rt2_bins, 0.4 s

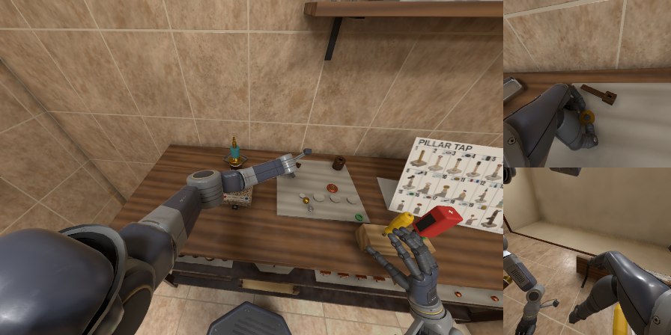R 377 -237 175, 70 71 7, -12 2 99, 96, tips 15 -12 123, 21 106 124, 4 106 125, -13 107 122, -28 104 102. L 734 27 15, 27 -36 -89, -80 -60 0, 21, tips 16 -22 106, 17 -72 107, 6 -44 74, -10 -40 66, -22 -40 60. Base. Head 18 44. Camera 112 25 614, 68 22 -70, 31 -95 0

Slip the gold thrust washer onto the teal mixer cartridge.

0 128 128 128 128 128 128 0 128 128 128 128 128 128 128 128 128 128 128 128 128 128 128 128 128 122 128 128 128 203 128 126 128 128 130 128 128 128 128 128 128 128 128 128 128 128 128 128 128 128
